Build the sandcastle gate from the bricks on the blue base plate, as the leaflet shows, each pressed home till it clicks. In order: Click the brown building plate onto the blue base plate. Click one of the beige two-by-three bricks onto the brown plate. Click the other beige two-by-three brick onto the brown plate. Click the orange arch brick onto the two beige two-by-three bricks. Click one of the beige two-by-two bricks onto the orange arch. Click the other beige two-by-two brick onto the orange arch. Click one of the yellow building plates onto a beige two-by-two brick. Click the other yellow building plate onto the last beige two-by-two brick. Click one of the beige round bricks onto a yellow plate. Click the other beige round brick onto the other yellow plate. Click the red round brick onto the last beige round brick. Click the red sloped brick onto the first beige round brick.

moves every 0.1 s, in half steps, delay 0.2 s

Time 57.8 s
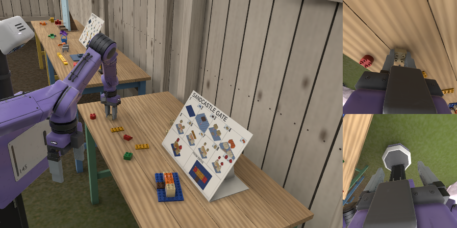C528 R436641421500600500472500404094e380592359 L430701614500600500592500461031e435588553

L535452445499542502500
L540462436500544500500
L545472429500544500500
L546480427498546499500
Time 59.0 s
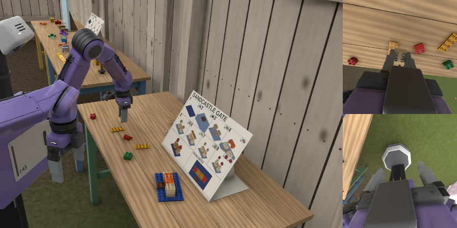C528 R436641421500600500472500404094e380592359 L451688581500600501539501408031e429579522

L548494426498544499500
L549496424498544499500
L549496424500544500500
L549496424500546500500
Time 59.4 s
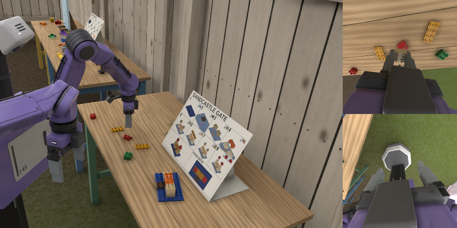C528 R436641421500600500472500404094e380592359 L460687568500600500512500401031e425578515

L548496426498546499500
L548496426498546499500e493502478
L550496427498544499500
L549496424498544499500
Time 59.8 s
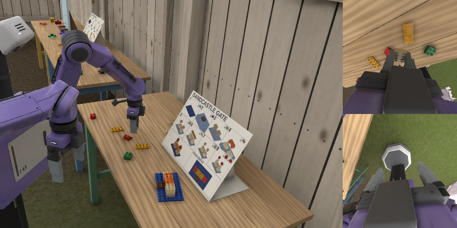C528 R436641421500600500472500404094e380592359 L469687553500600500481500402031e422578509

L549496424498544499500
L549496424498546499500
L550496427498546499500
L548498426498546499500
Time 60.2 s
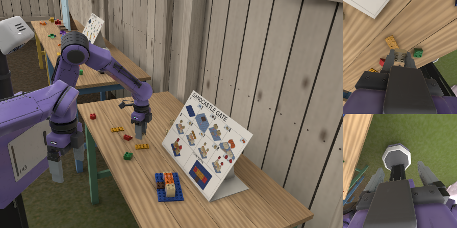C528 R436641421500600500472500404094e380592359 L478686539500600500455500411031e422578506

L549498424500544500500e510510484
L549496424500544500500e513512481
L549496424500544500500e515512482
L548496426498546499500e518510492
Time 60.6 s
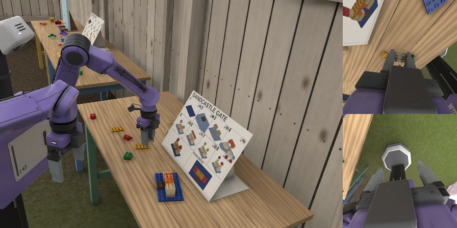C528 R436641421500600500472500404094e380592359 L487686526500600501432500427031e424580503

L548500426498546499500e520512492
L548500426498544499500e523514496
L547500424498544499500e527512508
L549500424498544499500e529512513
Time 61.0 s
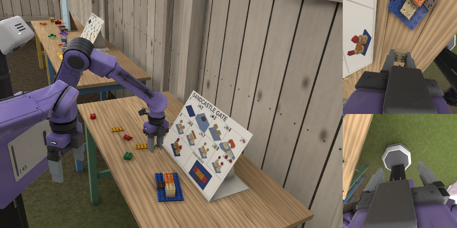C528 R436641421500600500472500404094e380592359 L495685513499600500414500449031e428583501

L546504427498544499500e533516508
L544508431500542500500
L536516443501536498500
L528520459501528498500
